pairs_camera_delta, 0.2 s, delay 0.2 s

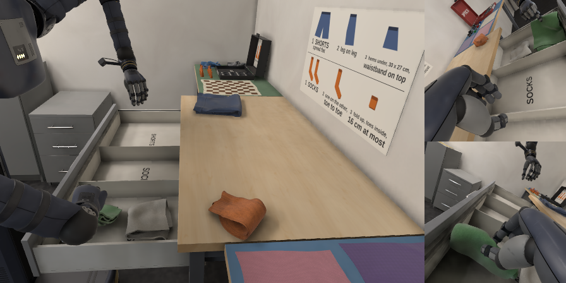R -346 186 750, -32 56 76, -7 -82 57, 0, tips 25 40 124, 16 57 125, 7 45 63, -10 43 56, -22 42 51. L -319 -161 1146, 8 97 23, -46 -16 87, 25, tips 15 -26 125, 21 -67 126, 4 -67 126, -13 -67 122, -27 -70 109. Base. Camera 624, 4 -89 -45

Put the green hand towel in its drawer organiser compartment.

R: position x=-1 y=+18 z=-3 rotation rx=-1.3 ry=+1.5 rz=+0.0 thumb thumb_x=-6 thumb_y=+27 thumb_z=-14 index index_x=+6 index_y=-29 index_z=-15 middle middle_x=+0 middle_y=+0 middle_z=+0 ring ring_x=+0 ring_y=+0 ring_z=+0 little little_x=+1 little_y=-1 little_z=+1 | L: position x=+0 y=+0 z=+0 grip=+1 thumb thumb_x=+0 thumb_y=+1 thumb_z=+0 index index_x=+0 index_y=+0 index_z=+0 middle middle_x=+0 middle_y=+0 middle_z=+0 ring ring_x=+0 ring_y=+0 ring_z=+0 little little_x=+0 little_y=+0 little_z=+0 | base forward=+0 left=+0 turn_left=+0.0
